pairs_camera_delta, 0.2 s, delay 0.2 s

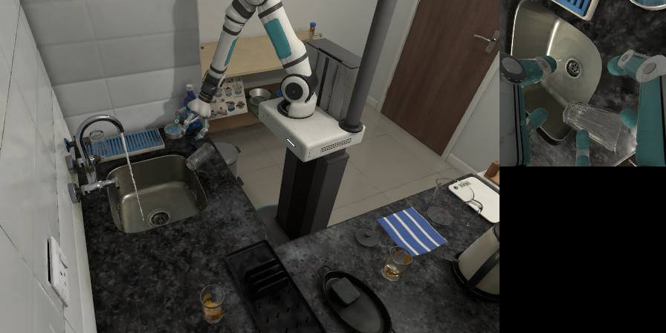R -265 -156 1450, -48 83 28, 88 43 20, 98, tips 0 -59 147, 54 -18 146, 34 47 147, -32 44 146, -52 -17 146. Base. Camera 1804, 5 -75 -66

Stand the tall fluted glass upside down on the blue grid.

position x=-29 y=+17 z=-32 rotation rx=+23.1 ry=+10.4 rz=+3.0 grip=+6 thumb thumb_x=+0 thumb_y=-1 thumb_z=+0 index index_x=+3 index_y=-1 index_z=+0 middle middle_x=+1 middle_y=+2 middle_z=+0 ring ring_x=-4 ring_y=+4 ring_z=+1 little little_x=-5 little_y=-1 little_z=+0 | base forward=+0 left=+0 turn_left=+0.0
